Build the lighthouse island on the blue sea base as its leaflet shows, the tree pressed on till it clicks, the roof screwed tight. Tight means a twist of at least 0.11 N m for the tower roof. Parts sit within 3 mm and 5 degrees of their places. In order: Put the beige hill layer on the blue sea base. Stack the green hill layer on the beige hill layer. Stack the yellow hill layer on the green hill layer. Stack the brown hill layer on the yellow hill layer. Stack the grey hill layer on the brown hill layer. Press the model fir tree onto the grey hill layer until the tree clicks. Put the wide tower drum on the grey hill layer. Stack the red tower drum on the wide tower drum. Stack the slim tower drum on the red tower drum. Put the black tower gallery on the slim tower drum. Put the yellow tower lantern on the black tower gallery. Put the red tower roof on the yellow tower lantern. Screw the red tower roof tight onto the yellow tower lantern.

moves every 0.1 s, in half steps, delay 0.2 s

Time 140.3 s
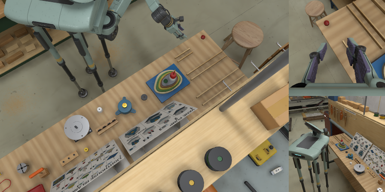C571 R558811462565576504506501400050e488782543

R411508422
R413508425
R411508424e545454433
R411506424e565472419
R411506424e564470405
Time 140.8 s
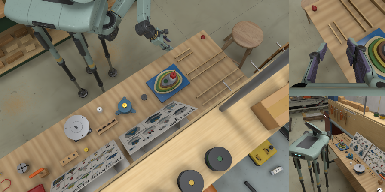C571 R535813442565576505506501400050e497770530

R413506427500502502500e550460399
R409506426500504502500e554468385
R409506426500510502500e546474383
R409508424500516502500e542482377
R409506426500522502500e532488377
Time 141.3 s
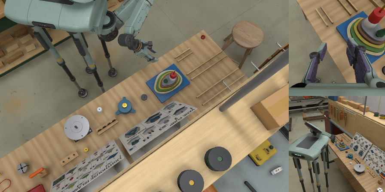C571 R514814425565576503503501400050e509763509

R409506426500526502500e524490380
R409508426500530502500e520502376
R411508426500534502500e508502382
R409510426498536502500e504510382
R407510426498540502500e498516380
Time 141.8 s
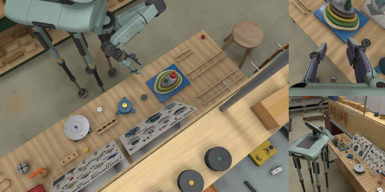C571 R491816405564576489481502402050e517759476

R407510426500544502500e490514392
R411510426500546502500e480508406
R407512424498548502500e484530398
R407514426498550502500e486540404
R407518426500552502500e481532418
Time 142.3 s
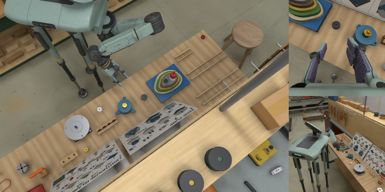C571 R465819384554577464444501417050e514763441

R407518426500554500500e477520434
R409522424498556500500e483546430
R413526425498554502500e491568428
R419536427500548502500e487560436
R431538437498536502500e481538452
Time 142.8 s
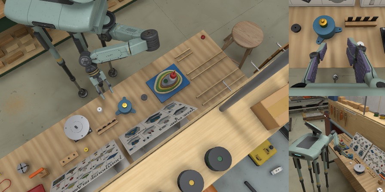C571 R443824366535577446415501448050e510769425

R451536453498522502500e485526466
R473528470498510502500e488520476
R492516486
hold
R502500498500502500500
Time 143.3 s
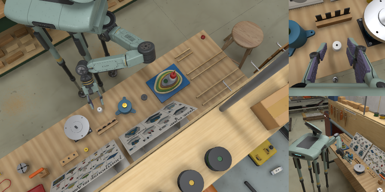C571 R430832354521577440406501467050e505779412

hold
hold
R504512496
R506522492
R508532488
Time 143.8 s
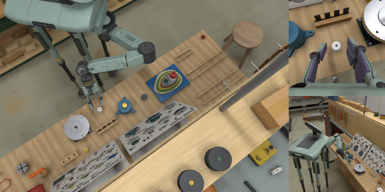C571 R430833353521577439405500468050e505780412

R506536486498500500500
R504536488
R504530492
R504520494
R502514494
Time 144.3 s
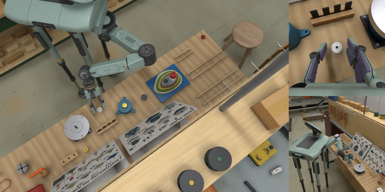C571 R432841350521576439405500468050e506783411

R500506496
hold
hold
R500500500500500500471
hold
hold
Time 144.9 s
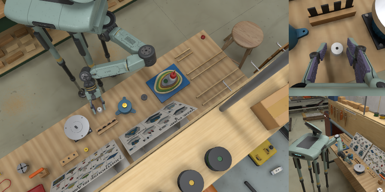C571 R432843350521576439405500468050e506785410

hold
hold
hold
hold
hold
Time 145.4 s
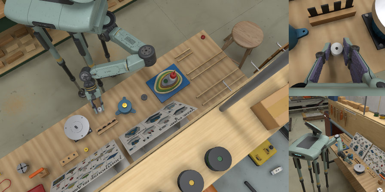C571 R432843349521576439405500468030e506785410

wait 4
R498500500
hold
hold
hold
R500486502
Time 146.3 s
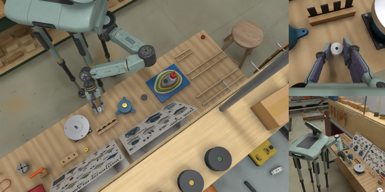C571 R432843349521576439405500468030e506785410

R500470506500498500500
R508458512500494500500
R524452518500490500500
R548444527500486500500
R569438537500482500500
